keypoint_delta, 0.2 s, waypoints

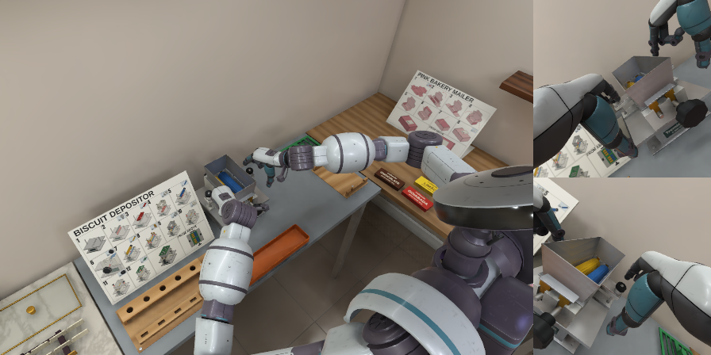R 5 1027 990, -22 96 18, -74 -29 61, 74, tips 21 -6 153, 21 123 154, 8 55 93. L -119 1046 819, -16 96 25, 49 30 -82, 75, tips 21 6 153, 24 -124 154, 9 -54 93. Base. Camera 2052, 3 73 68, 100 -4 0

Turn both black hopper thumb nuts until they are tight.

R498500500504502497497500502t500500500i500500500m500500500 L483500488500498504505502497t500500500i499502500m500500500 B500501501
